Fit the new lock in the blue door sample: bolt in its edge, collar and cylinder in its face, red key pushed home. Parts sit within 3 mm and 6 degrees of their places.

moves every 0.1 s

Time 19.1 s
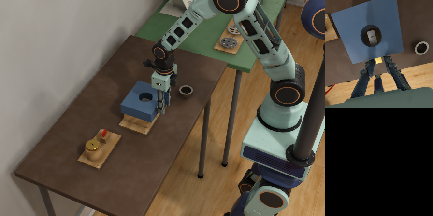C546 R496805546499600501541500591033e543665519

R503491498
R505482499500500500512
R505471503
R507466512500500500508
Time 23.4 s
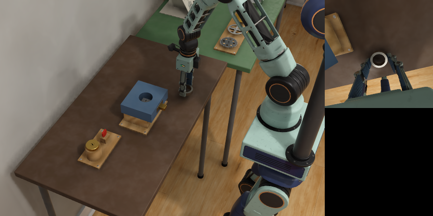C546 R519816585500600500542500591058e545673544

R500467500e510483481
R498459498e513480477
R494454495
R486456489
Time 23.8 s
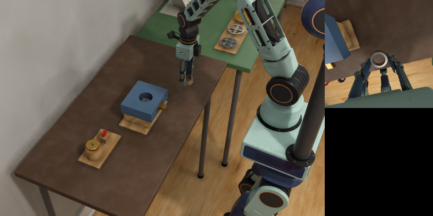C546 R518799584500600500542500591058e552664535

R477463482
R467475475
R462486471
R460494469
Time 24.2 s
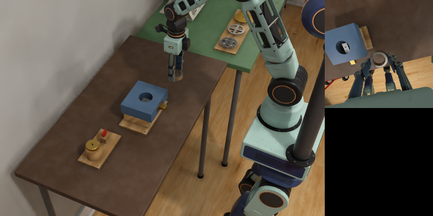C546 R505787574500600500542500591058e552661526

R460497469
R459497469
R460498469
R463503472
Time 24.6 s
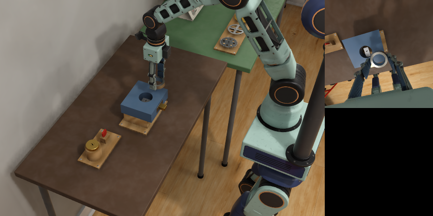C546 R487786560501600500542499591058e546663521

R470510477
R482513486
R493513495
hold
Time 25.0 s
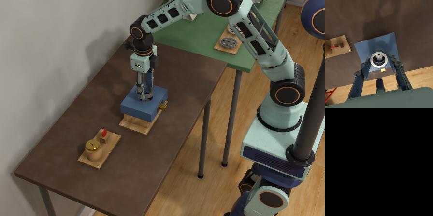C546 R479791554501600500542500591058e539668519

R501502501
hold
hold
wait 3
R500501499
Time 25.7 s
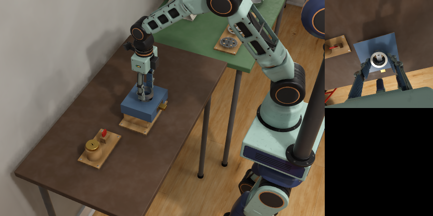C546 R479792554500600500542500591058e539668520

R499503499
R499505499
R499505500
R500505500
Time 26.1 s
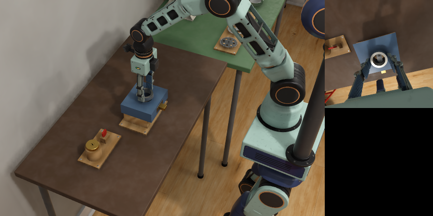C546 R479793554500600500542500591058e538668520

R500505500
R499505500
R499505500
R500504500
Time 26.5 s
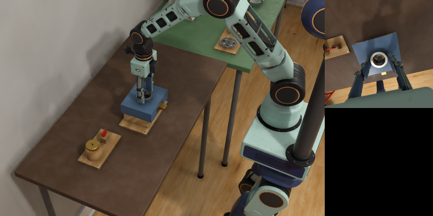C546 R478796554500600500542500591058e537669520

hold
hold
R500501500500500500513
hold
hold
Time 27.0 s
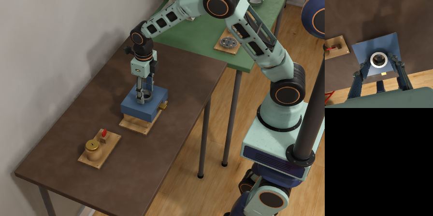C546 R478796554500600500542500591068e537670520

hold
R501496499
R501489499
R497480497500502500500
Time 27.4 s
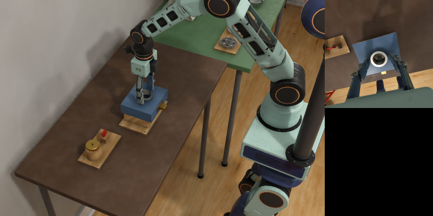C546 R479794553500600500542500591071e538669520

R492474492500504500500
R484479482500507500500
R474490470500509500500
R467501462500510499500
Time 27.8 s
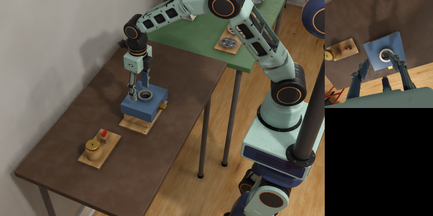C546 R472786546500600500550500586071e539667515

R464505460500511500500
R465506460500511500500e480517478
R466505460500510501500e481518478
R466505460500510501500e482519480
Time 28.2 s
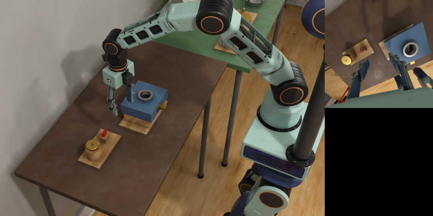C546 R456788528500600501564499577071e530675506

R466505460499510501500e481521481
R465505460500510501500e480524482
R466505461500510501500e481525483
R469508464500510501500
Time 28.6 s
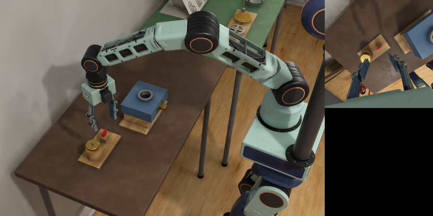C546 R443790513500600501574499568071e521685498

R472513468500509501500
R479517477499506501500
R489516488499504501500
R497512497
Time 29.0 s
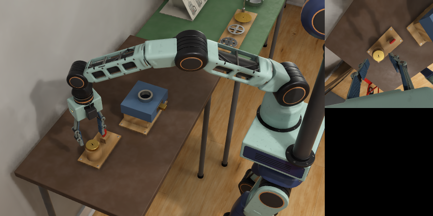C546 R432797501500600500581499558071e515696494

R500505500
hold
hold
hold
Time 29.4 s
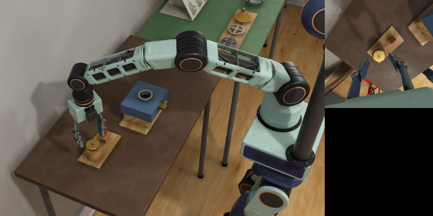C546 R432798501500600500582500558071e515696494

hold
R500504500500500500496
R500508500500500500490
R500514500
R500516501500500500492
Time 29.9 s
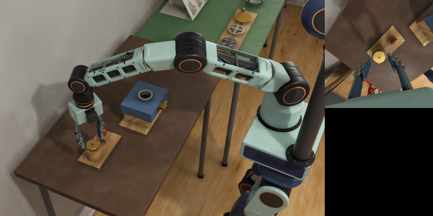C546 R432801501500600500582500558061e514698494

R500514501
R500510500
hold
R500501500
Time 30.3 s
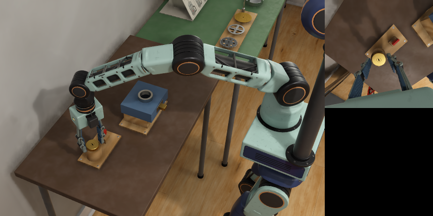C546 R433806501500600500582500558058e513700494

hold
R500500500500500500477
hold
hold
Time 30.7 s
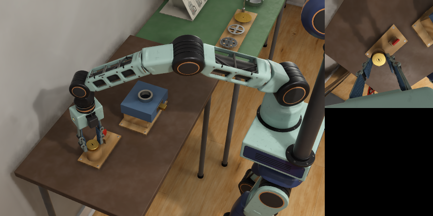C546 R433806501500600500582500558046e513700494

hold
hold
hold
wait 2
R500492500
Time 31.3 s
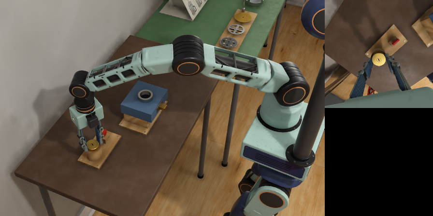C546 R433806501500600500582500558046e513700494

R500483500
R500468500
R501459502500501500500
R509462511500507500500
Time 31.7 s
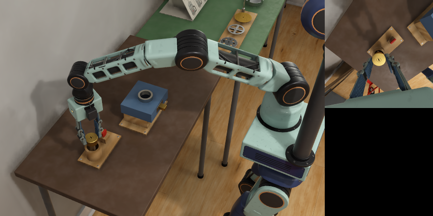C546 R433794501500600500582500557046e516694494

R519473521500514499500
R525483528500517500500
R526488531500517500500
R528490532500517499500
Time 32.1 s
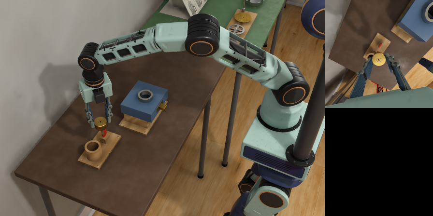C546 R442785512499600500593501537046e523683496

R528489533500518499500
R528489532500518500500
R528490532500517500500
R528490531500516499500
